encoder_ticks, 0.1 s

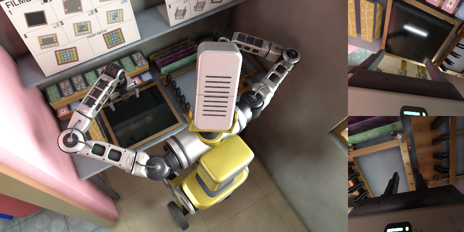R joints 85 78 -80 115 -96 87 -137, 410 -356 958, 19 -2 -98, -10 -100 0, 38. L joints 110 44 -91 108 108 -98 64, 403 167 1053, 0 0 -100, 0 -100 0, 110. Torso joints 384. Base. Camera -214 311 2049, 39 -25 -89, -56 -83 -1
3018,2940,1142,3360,959,3041,484,38,3302,2552,1011,3272,3276,934,2781,110,384,0,0,2048

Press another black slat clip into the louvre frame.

2994,2999,1139,3308,987,3045,379,38,3302,2552,1011,3272,3275,934,2781,110,384,0,0,2048
